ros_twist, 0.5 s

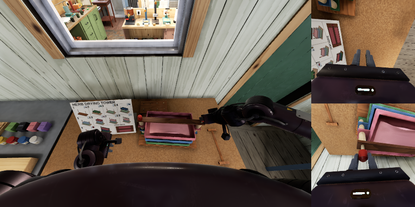R 405 -284 301, 42 9 -91, -20 98 0, 27. L 257 248 232, 6 0 -100, -100 1 -6, 16. Base. Head 0 54. Camera 126 -2 844, 58 0 -81, 0 -100 0

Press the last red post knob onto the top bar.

right_twist: {linear: {x: -0.003, y: 0.001, z: -0.016}, angular: {x: 0.00, y: 0.00, z: 0.00}}
right_gripper: {position: 0.000}
left_twist: {linear: {x: 0.000, y: 0.000, z: 0.000}, angular: {x: 0.00, y: 0.00, z: 0.00}}
left_gripper: {position: 0.016}
cmd_vel: {linear: {x: 0.000, y: 0.000}, angular: {z: 0.000}}
head: {pan: 0.00, tilt: 0.00}
